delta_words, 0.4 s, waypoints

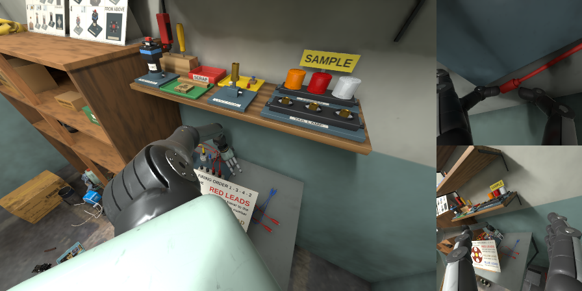R 418 235 -106, 3 7 100, 94 34 -5, 126, tips 0 -75 145, 23 74 147, 0 74 147, -23 74 147. L 89 804 684, 36 93 4, -33 9 94, 28, tips 0 24 129, 23 -101 131, 0 -22 131, -23 -102 129. Base. Head 61 43. Camera 811, 0 68 73, 100 0 0

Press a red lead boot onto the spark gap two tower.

R right 0 tipaway 0t500500500 L right 4 down 4 away 9 tipaway 0 close 1t500500500i500498498m500500500r500500500 B500500500 E499500
